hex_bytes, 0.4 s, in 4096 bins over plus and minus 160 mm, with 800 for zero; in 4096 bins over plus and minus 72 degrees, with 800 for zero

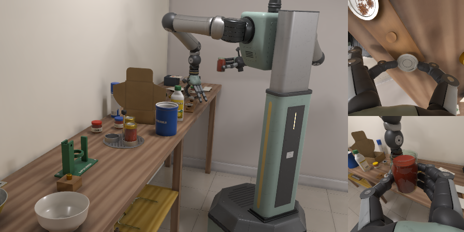R 314 366 2285, -96 20 -19, -19 0 98, 47, tips 0 -34 145, 23 30 146, 0 31 147, -23 31 146. L 137 558 2204, 0 100 -1, -66 1 75, 39, tips 0 33 129, 23 -94 136, 0 -24 131, -23 -94 136. Base. Camera 590, 1 29 96, 100 -4 0

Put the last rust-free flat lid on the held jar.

800800800800800800BEB8008008008008008008008008008008008007C27E055D80080181DCE9800800800800800800800800800800800800800800800
